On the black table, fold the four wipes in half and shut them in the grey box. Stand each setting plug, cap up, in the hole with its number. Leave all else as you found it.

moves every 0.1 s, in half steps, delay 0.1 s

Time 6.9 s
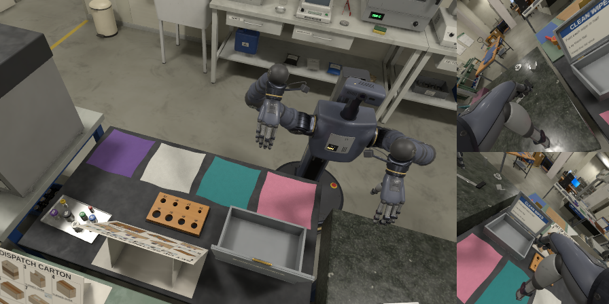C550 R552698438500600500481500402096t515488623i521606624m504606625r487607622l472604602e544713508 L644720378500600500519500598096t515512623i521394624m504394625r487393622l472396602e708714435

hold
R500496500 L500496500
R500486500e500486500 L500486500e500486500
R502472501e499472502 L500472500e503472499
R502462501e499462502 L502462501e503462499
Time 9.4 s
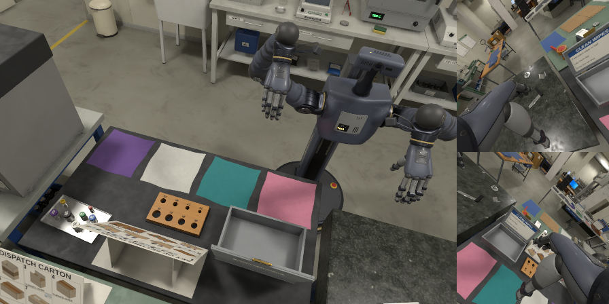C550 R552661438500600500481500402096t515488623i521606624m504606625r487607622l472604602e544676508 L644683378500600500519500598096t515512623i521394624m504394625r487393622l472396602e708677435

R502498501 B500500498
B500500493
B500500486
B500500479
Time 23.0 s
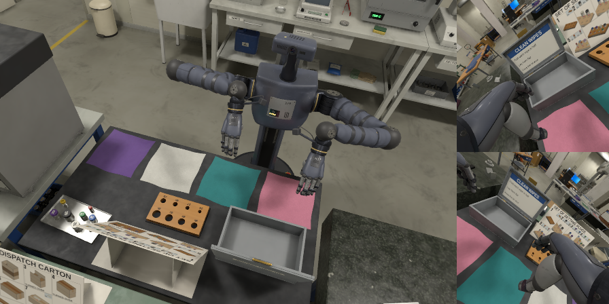C550 R524726447507600498480499402077t515503625i521594626m504595625r488596622l472597606e458689518 L588736412492600501528501596078t515498625i521406626m504404625r488404621l472403606e675708450

R548562489498500496500t500497499 L525550512t500503499e534528513
R548560489t500506500i500498500m500498500r500498500l500498501 L525550512501502503500t500494500i500502500m500502500r500502500l500502501e535530516
R550560490499500497500t500497500i500499500 L522548513501504503500t499502500i500501500e534528517
R551560488t500499500i500499500m500498500r500498500l500498501 L524550514t500492500i500503500m500502500r500502500l500502501e529524517
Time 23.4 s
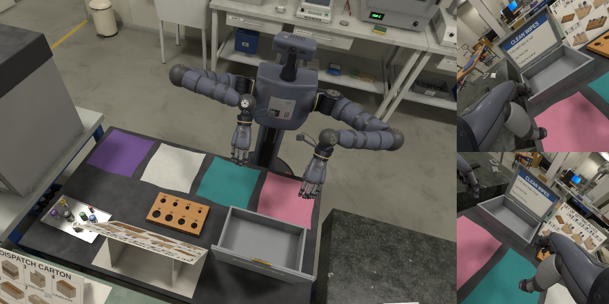C550 R535740444508600497480498402074t515504625i521593626m504593625r488594622l472595607e462688509 L593748415491600501530501595074t515496625i521407626m504406625r488406621l472405607e683714453

R551560488499500497500t500503500 L525550512499502502500t500502500i500501500
R549560487t500501500i500499500m500498500r500498500l500498501e537504445 L525550512501502503500t500494500i500502500m500502500r500502500l500502501
R548562489499500497500t500507500i500496500m500497500e541508445 L525550512502502501500t500504500
R548560489t501518499i500489500m500494499r500497500l500499501 L525550512499504502500t500502500m500502500r500503500l500502501
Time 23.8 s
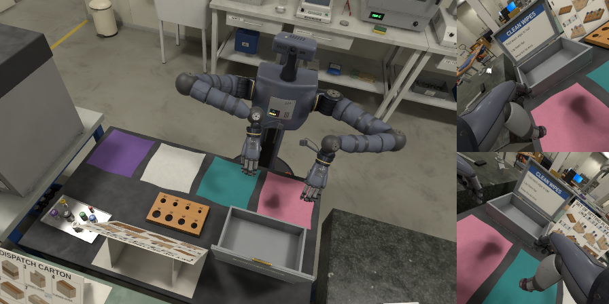C550 R546753441510599497480498402072t515505625i520592626m504591625r488592622l472593608e470689496 L598759417489599502531502595069t515493625i521409626m504408625r488408621l472407608e690720457

R548560489498500499500t500501500i501500500m500499500 L522550513t500496500i500502500m500502500
R548558489t499494499i501501499m500499500l500499500 L522548513501502503500t500500499m500502500
R547558488499500497500 L523548511t500489500i500506500m500504500
R545556490498500496500t500496500r500498500l500499501 L523546511502502501500t500502500i500501500m500502500r500502500l500501500
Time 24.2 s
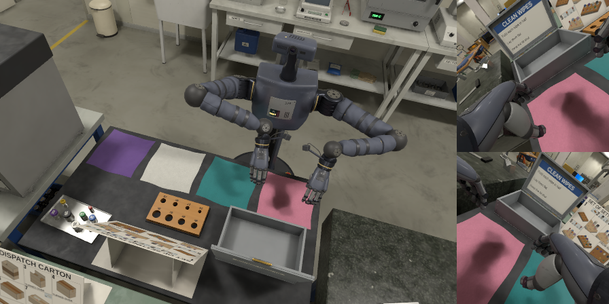C550 R557767439511599496480498402066t515508625i521588625m504589625r488590622l472591608e480693484 L604770420488599502533502594067t515493625i521411626m504411625r488410621l472408608e696725462

R543550490l500498501 L522542510
R537546492t500501500i500499500m500499500 L519538511499502502500t500504500i500499500l500501500
R532540493 L516534509499502502500
R529536494499500497500t500499500 L514528508501502503500m500501500l500501501
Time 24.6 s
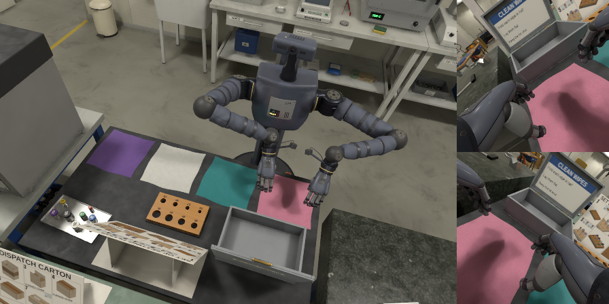C550 R566778437512599495480498402067t515506625i521588625m504588625r488588622l472590609e489700474 L608779422487599502535503594066t515493625i521413626m504413625r488412621l472410609e701729468

R525530494t500501500 L512524507t500494500i500503500m500502500
R518522497t500501500e521510487 L509518505t500500499i500500499m500501500
R508510498t500501500 L505510503t500492500i500504500m500503500
Lt500503500i500499500m500499500
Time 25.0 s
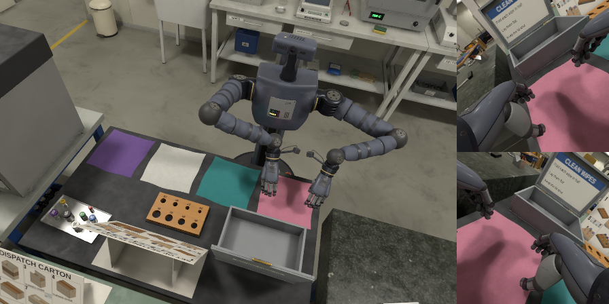C550 R571784435513599495480498402066t515507624i521587625m504587625r488588622l472589609e495704470 L610784424486599503535503593062t515491625i521414625m504414625r488412621l472411609e703731471

Lt500503500
hold
R500502500
R500506500 L498506499
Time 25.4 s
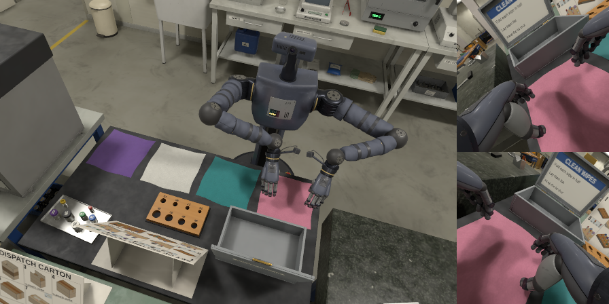C550 R571784435513599495480497402066t515507624i521587625m504587625r488588622l472589609e495704470 L611784424486599503535503593064t515493625i521414626m504413625r488412621l472411609e703731471

R500512500 L498512499
R498518499 L498518499e499496497
R498522499 L498522499e499498497
R498522499 L498522499e497510498
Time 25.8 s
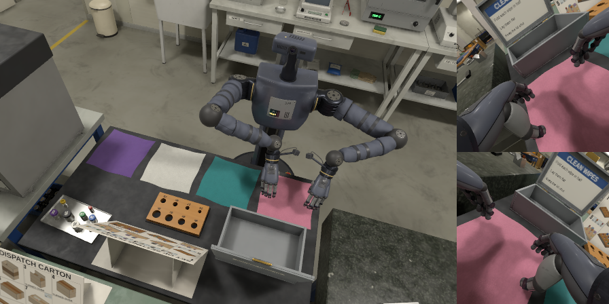C550 R570787435513599495480498402066t515507624i521587625m504587625r488588622l472589609e495706469 L610787423486599503536503593065t515493625i521414626m504413625r488412621l472411609e703731471

R500522500 L500522500e498510499
R500522500 L501522498
R498522499 L499522497
R498522499 L498522499500502500500
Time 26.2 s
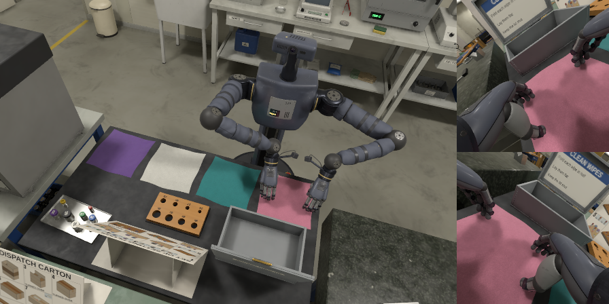C550 R570792435513599495480497402066t515507624i521587625m504587625r488588622l472589609e496709468 L610792423486599503536503593065t515493625i521414626m504413625r488412621l472411609e702733470

R500524500 L497522501
R500520500 L500518500
R498514499 L500514500
L500512500
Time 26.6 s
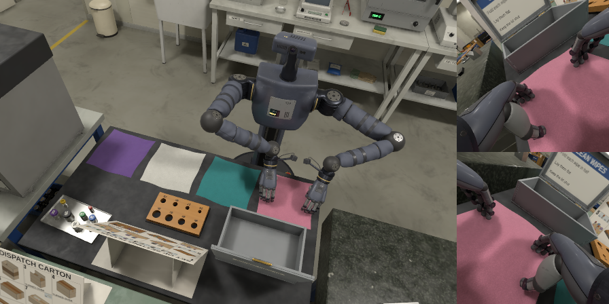C550 R570796435513599495480497402066t515506624i521587625m504587625r488588622l472589609e497712467 L610795423486599502536503593065t515493624i521414626m504413625r488412621l472411609e702735470

hold
hold
R498506499t500506500i500495500m500498500r500493500l500494500 L501508498t500494500i500502500m500502500r500507500l500506500
R500504500t501520499i499488500m500495500 L500506500t501480499i500510500m500505500
Rt502537494i499481499m500490499 Lt502463494i500518499m500510499
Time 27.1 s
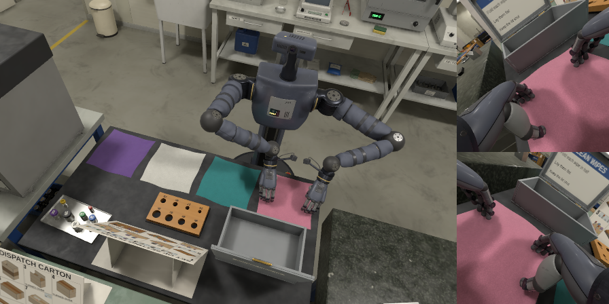C550 R570796435513599495480497402065t515507624i521586625m504587625r488587622l472587610e496713467 L610795423486599503537503593065t515493624i521414626m504413625r488413621l472413610e702735470

R498504499t504547486i499477496m500485498r500496500l500497500 L501506498t504451486i500524496m500515498r499503500l500502500
Rt503532488i500483496m500486498r500495500l500495500 Lt503463487i500519495m500516497r499508500l500508500
Rt500506497i500496499m500492499r500497500l500497500 Lt501488496i500512497m500515498r500513500l500513500
Rt497477509i500512503m500502501r499500500l500501500 Lt498507505i500503500m500510500r500514500l500513500
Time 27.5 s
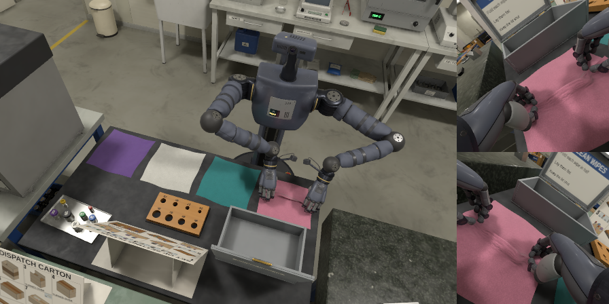C550 R570796434513599494480497402003t518551614i520562622m504576624r488579621l472581609e496713467 L610796423486599502537503593004t518450615i521438623m504425624r488420621l472420610e702735470

Rt497465510i500518503m500508502r499502500l500504500 Lt498513507i500500501r500512500l500509500
Rt498465507i501516502m500508502 Lt498513506i500498502m500503501r500509500l501507500
Rt499475503m499508502r500502500 Lt499510504i500498502r500506500
Rt499480501m499507501r500501500 Lt499507502i500498501
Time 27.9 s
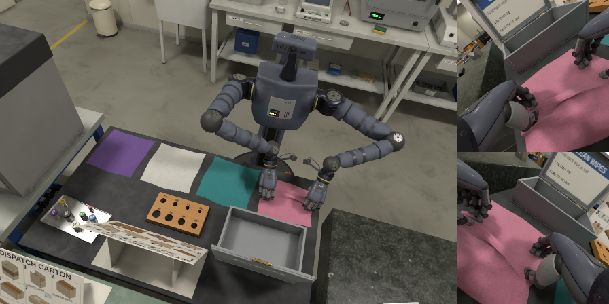C550 R570796435513599494480497402038t516525623i521578625m505577624r487581621l472583609e496713467 L610795423486599502537504593009t516460621i521439623m504432624r488435622l472434610e702735470

Rt498481501m499505501 Lt499505502l500502500
Rt498482500 Lm500502501r500502500
Rt498483500 Lt500503501i500498501
Rt499493500i500498500m500498500r500498500l500498500 Lr500501500
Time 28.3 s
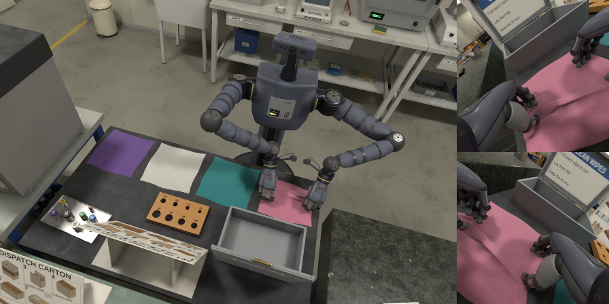C550 R570795434513599495480497402052t516515624i521581625m504583626r487582621l472583609e496712467 L610795423486599502537504593017t515467623i521437624m504433624r488439622l473437609e702735470

Rt500510499i499495500m501497499r500495500l500495500 Lt500505501i500495501m500498501r500496500l499496500
Rt501525496i499488499m501493499 Lt500512501i500490501m500492501r500489500l500488500
Rt502538489i499482497m501489498 Lt500515500i500487500m500489500r500484500l501486500
Rt502529491i500485497m500489498r500495500l500496500 Lt500515500i500490500m500489500r500486500l500487500
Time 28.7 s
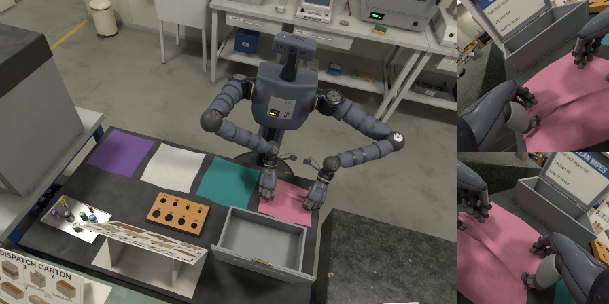C550 R570795435513599495480498402042t516522624i521575625m504581625r487578622l472579609e496712467 L610795423486599502536504593025t515471624i521432626m504431625r488435622l472433610e702735470

Rt499480504i501509502m499499501r500502500l500502500 Lt499516500m499491500l500492500
Rt498468508i501516503m499504502l500504500 L501504503t499515501m499493501r500495500
Rt498472506r500504500 Lt499513501r500497500
Rm500505502 Lt499511501r500499500
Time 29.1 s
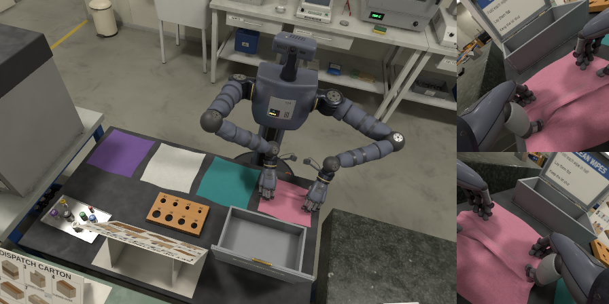C550 R570796435513599494480497402034t516526624i521574626m504575624r487578622l472579609e496713467 L610795423486599502536503593046t515482624i521422626m504421625r488422622l472419610e702735470

Rt499494500m500506501 Lt499510500
R500500500500500500500t499494500 L500500500m500499500
Rt499494500m500507501
Lt500504500m501500500
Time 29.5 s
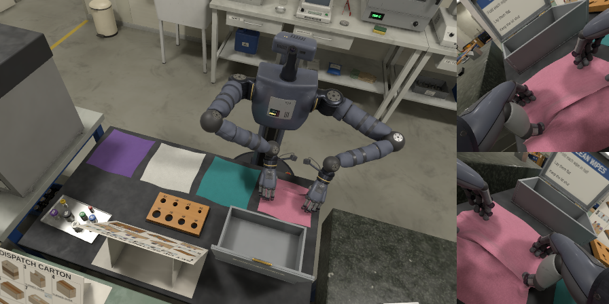C550 R570795435513599494480497402047t515516624i521579626m504578625r487579622l472581609e497712467 L610795423486599503536503593054t515489624i521422626m504419625r488420622l473419610e702735470

Lt501495500m501501500
R500502500t500496501 Lt501493500
Lt501493500i500504499r500503500l500501499
R500502500 Lt501476497i500514498m500507499r500507500l500506499
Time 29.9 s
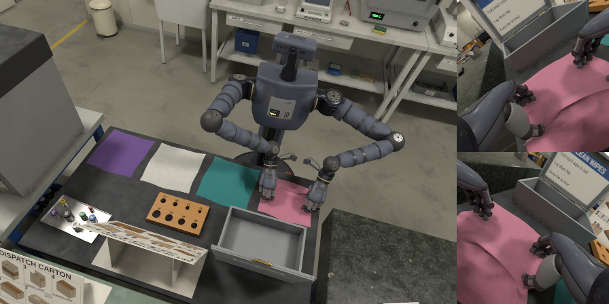C550 R570795435513599494480497402050t515515624i521579626m504581625r487579622l472581609e497712467 L610795423486599503536503593053t515488624i521422626m504419625r488420622l473419610e702735470

Rm499500501 Lt503463490i499522495m500512497r500507500l500507500
Rt500496500 Lt502468491m500512498r500507500l500507500
Lt501488497i500509498m500509499r500509500l500509500
Rm500499500 Lt499506504i500501502m500505501r500510500l500509500
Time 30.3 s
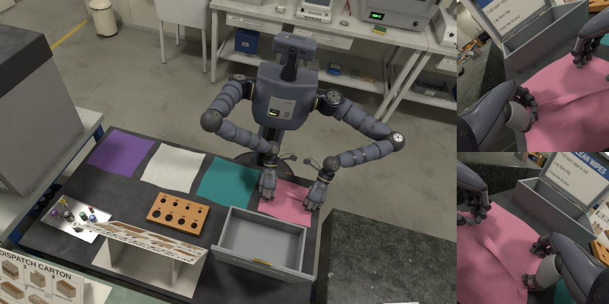C550 R570795435513599494480497402051t515514625i521579626m504581626r487579622l472581609e496712467 L610795423486599503536503593004t517456617i520442622m505431623r488429622l472427609e702735470

Lt499510505i501500502r500508500l500508500
Rm500499500 Lt499510504m500502501r500506500l500506500
Rm500498500 Lt499513503i501491502m499498501r500499500l500500501
Rt500498500 Lt499518502i500482502m499489501r500486500l499485500
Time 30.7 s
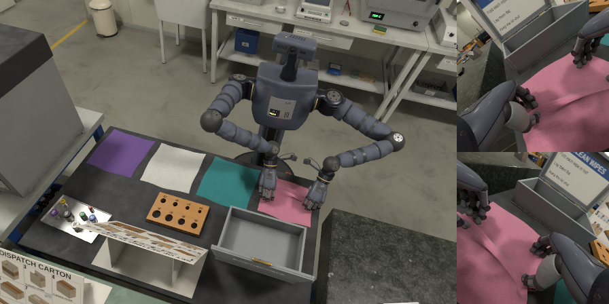C550 R570795434513599494480497402051t515514625i521579626m504581626r487579622l472581609e496712467 L610795423486599503536503593013t516466622i521441624m504435624r488439622l472437609e702735470

Lt499518502i500482501m500487501l500483500
Rm500498499 Lm500489500r500489500l500486499
Rm500497499 Lt500508500i500495500m500493500r500493500
L500502500t500506500m500498500l501498500
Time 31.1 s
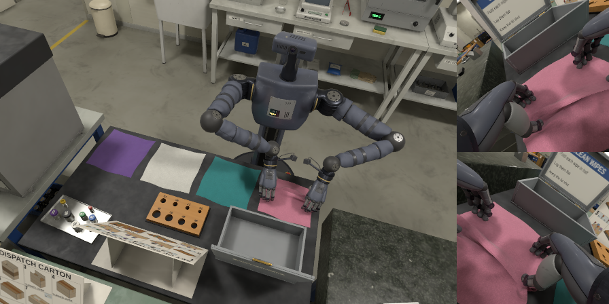C550 R570795435513599494480497402050t515514625i521579626m504579625r487579622l472581609e496712467 L610795423486599503536503593045t515482624i521422625m504422625r487424622l472420609e702735470

Rt500498500m500499500 Lt500506500
Rm500501500 Lm500501500
Rt500498500
Lt499503500
Lt499502500
Rt499500500i500498500m500499500r500498500l500499500 Lt499500500i500502500m500501500r500502500
Rt500508499i500495499m500498500r500494500l500494500 L500502500t499494500i500503500r500506500l500506500
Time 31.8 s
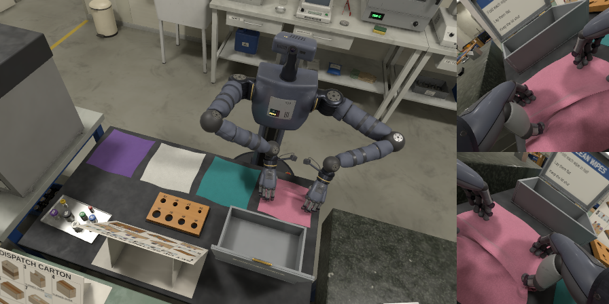C550 R570795435513599495480497402049t515515624i521579626m504579625r487579622l472581609e496712467 L610795423486599503536503593051t516487624i521421626m504421625r487421622l473419609e702735470

R500504500500500500500t501521496i499489498m500495499r500494500 L501504503t499499500i500501500r500502500l500502500
Rt503535490i499482496m500490498r500495500l500495500 Lt500496500i500502500m500501500r500504500l500505500
Rt504537486i499479495m500486497r500495500l500496500 L500504500t501478496i499512498m500506499r500504500l500504500
Rt499484504i500508502m500500501r500502500l500502500 Lt503462488i499521495m500511497
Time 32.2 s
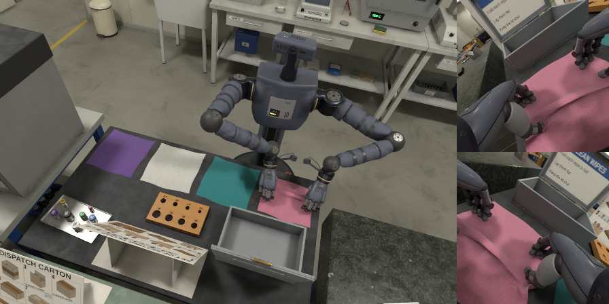C550 R570796435513599494480497402021t516535621i521567624m504575624r487573622l472575609e496713467 L610795423486599503536503593047t515485624i521423626m504422625r487425622l473422609e702735470

Lt504456483i499523493m500514496r500504500l500504500
Rr500503500 L500502500500498500500t502477491i500514496m500512498r500507500l500507500
Rm500506501 Lt500498501i500506499m500506500r500509500l500508500
Rt499493501m500504502 Lt499506505i500504500m500502502r500510499l500508500
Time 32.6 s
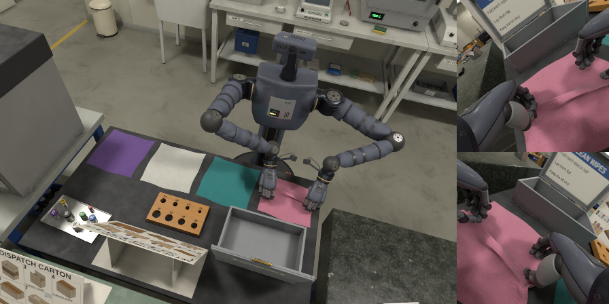C550 R570796435513599494480497402033t515525624i521574625m504572624r487575622l472577609e496713467 L610795423486599502536503593000t517450615i520440622m504436622r488429622l473429609e702735470

R500500500t499492501m500504502 L500500500500500500500t499510506i500502501r500509499l500506500
Rr500499500 Lt499507504i500502501m500502501r500507499l500505500
Rt499493500m500504501 Lt500503501i500503500m500503500r500505500l500504500
Rt500496500m500504501 Lt500498500i500504500r500504500l500503500
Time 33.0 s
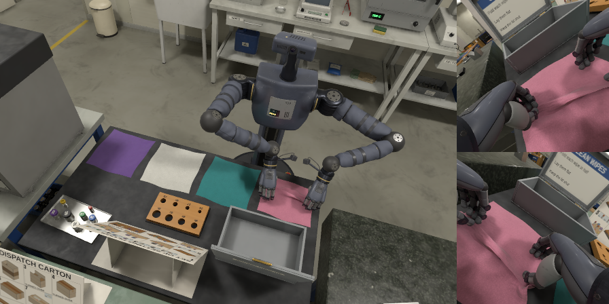C550 R570795435513599495480497402041t515519625i521575626m504574625r487576622l472577609e496712467 L610795423486599502536503593003t516458621i520442624m504438624r487440622l473438610e702735470

Lm500502500l500503500
Lt500499500
Rt501500500m500504501 Lt500501501i500502500m500501501r500502500l500502500
Lt500503501i500501500r500502500l500502500
Rt500501500 Lr500502500
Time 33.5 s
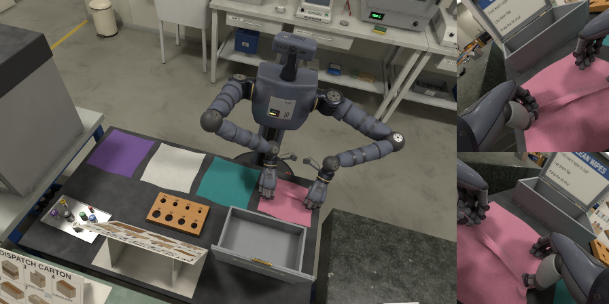C550 R570795435513599495480497402044t515516625i521575626m504574625r487575622l472577609e496712467 L610795423486599502536503593001t516459622i521444624m504441624r487444622l472442610e702735470

Rt500502500 Lt500503501r500502500l500502500
Rm500504501 Lt499503501i500499500
Lt499503501
Rt500502500 Lt500503501
Rt500502499 Lt500512501i500488501m500489501r501487499l500486500
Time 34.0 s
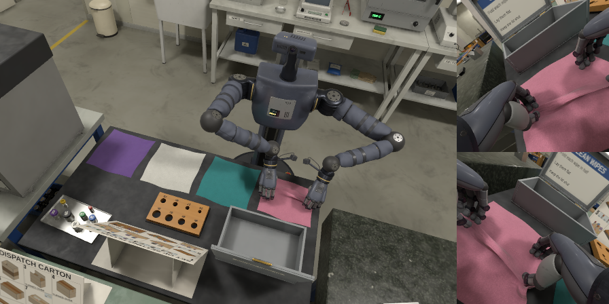C550 R570795435513599495480497402043t515517625i521575626m504575625r487575622l472577609e496712467 L610795423486599502536503593006t515463623i521443624m504441625r487446622l472445610e702735470

Rt500503499 Lt500518501i500482501m500483501r501483500l499482500
Lm500483501r500486500l500482500
Rt500500501 Lm500488500r499489500l501490499
Rt500499501m500504501 Lt500506500m500493500l501495499
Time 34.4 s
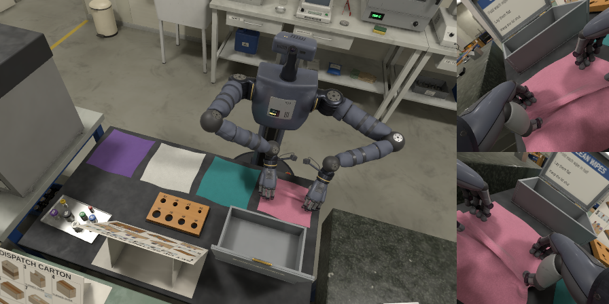C550 R570795435513599495480497402040t515520624i521575626m504575625r487575622l472577609e496712467 L610795423486599502536503593038t515479624i521427625m504425625r488430622l472426610e702735470

Lr500496500
Lm500501500l500499500
Lm500504500
Rm500505501
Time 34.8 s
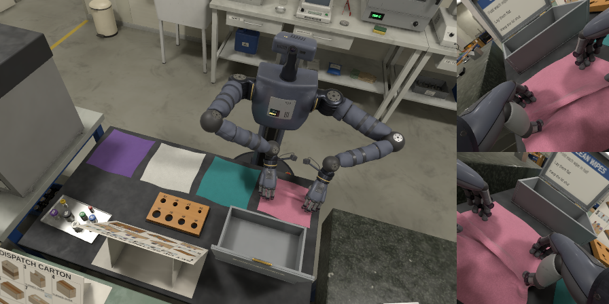C550 R570795435513599495480497402040t515519625i521575626m504575625r487575622l472577609e496712467 L610795423486599502536503593043t515481624i521425625m504422625r488425621l472423609e702735470

Lm500503500
Rt500506500i500495500m500496500r500495500l501495500 L500502500
R499504497 L502504501t499502501
Ri500494500m500495500r500495500 L501506503502500501500
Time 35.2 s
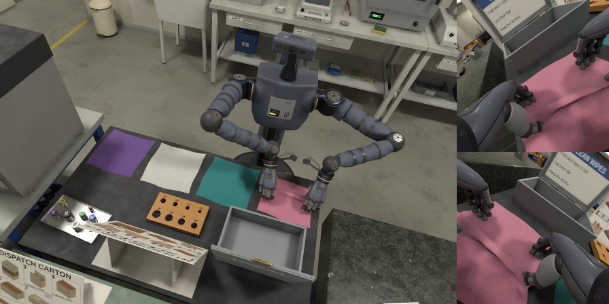C550 R570795435513599494480497402037t515521625i521572626m504574625r487572622l472575609e496712467 L610795423486599502536503593041t515482624i521425625m504425625r488425621l472423609e702735470

Rt500506500i500494500m500495500r500495500l500496500
R501506498t500506500i500494500m500494500r500495500l500496500
R500506500t500506500i500494500m500499500r500495500l500495500
Rt500508499i500494500r500495500l500495500
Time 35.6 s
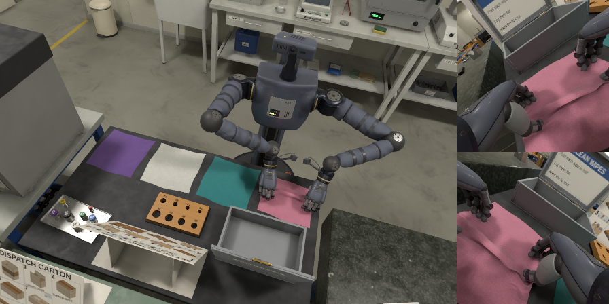C550 R570795434513599494480497402029t515525625i521565626m504572626r487566622l473569609e496712467 L610795423486599503536503593040t515480625i521425625m504425625r488425621l472423609e702735470

Rt500507499i500494500r500495500l500495500
Rt500508499i500494500r500495500l500495500
Ri500494500r500495500l500494500 Lt499504500
Rt500505500i500494500r500495500l500494500
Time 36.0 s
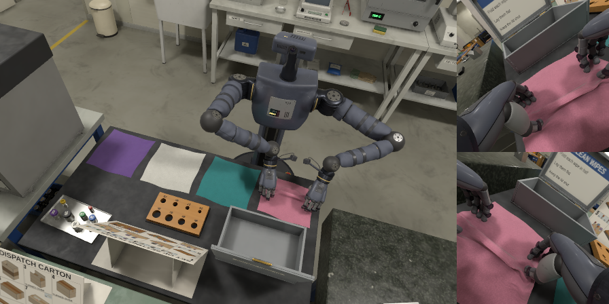C550 R570795434513599494480497402018t515532625i521558626m504573625r487560622l473563609e496713467 L610795423486599503536503593040t515480625i521425625m504425625r488425621l472423609e702735470

Rt500505500i500493500r500495500l500494500
Rt500505500i500493499r500495500l500494500
Rt500507499i500492498r500495500l500494500
Rt500508499r500495500l500494500
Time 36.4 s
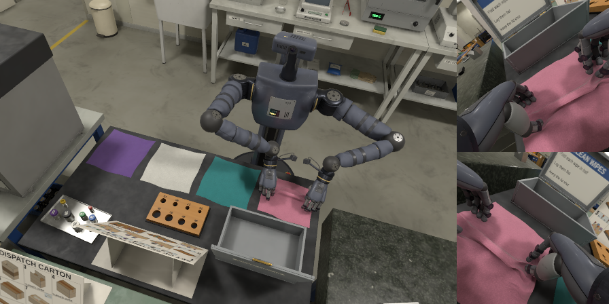C550 R570795435513599494480497402013t515535625i521551626m504573625r487554622l472555610e496712467 L610795423486599503536503593041t515481624i521425625m504425625r488425621l472423609e702735470

Rt500509497m500498499r500502500l500499500
Rt502527489i499486494m500492498r500503500l500504500
Rt505541478i497478489m500487497
Rt506545472i495475486m500488496r500501500
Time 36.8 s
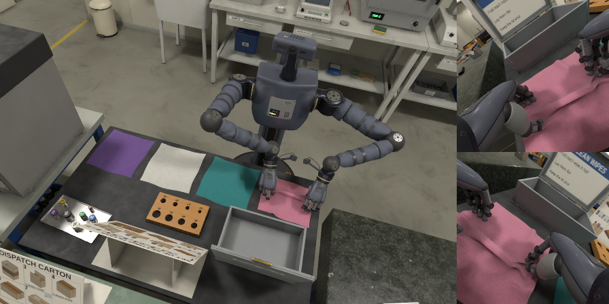C550 R570796435513599495481497402003t515541624i525548625m504569624r487554622l472554610e496713467 L610795423486599503536503593041t515481624i521425625m504425625r488425621l472423609e702735470

Rt508536477i492477487m500492497r500499500l501500500 Lt498504500
Rt508523484
Rt509521486i497484490
hold
L502504501
R500502500
Rr500499500
hold
Lt499504501
